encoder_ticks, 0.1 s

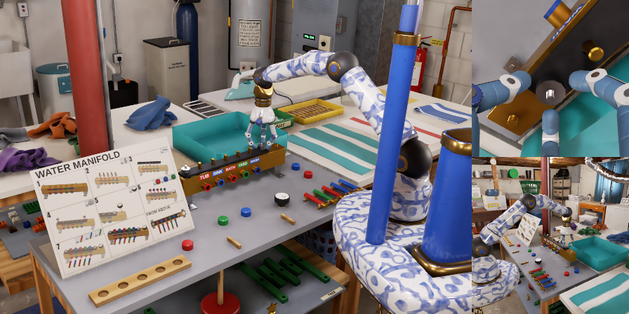R joints -25 46 7 67 -5 68 -3, 563 280 142, -1 0 -100, 82 58 -1, 42, tips 0 -29 147, 25 14 147, -25 15 146. Torso joints 580. Base. Camera -1051 790 856, 88 -23 -41, -24 -97 2
1761,2576,2127,2809,1989,2819,2012,42,0,-29,147,25,14,147,-25,15,146,580,0,0,2048

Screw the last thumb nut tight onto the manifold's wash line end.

1760,2579,2127,2815,1989,2813,2013,42,0,-29,147,25,14,147,-24,15,146,580,0,0,2048
